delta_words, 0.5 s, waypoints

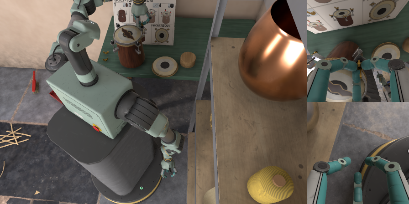R 36 1506 352, 2 91 -42, -94 15 30, 36, tips 0 -26 146, 22 13 147, -22 13 147. L -112 846 1084, 0 100 0, 97 0 24, 9, tips 0 16 132, 9 -5 131, -7 -7 131. Base. Camera 1839, -4 85 53, 100 4 0

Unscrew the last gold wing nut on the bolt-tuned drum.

R right 0 open 1t500500501i501500500m500500500 L right 3 near 3 ccw 71 close 9t500494496i492503494m505506494 B500500500
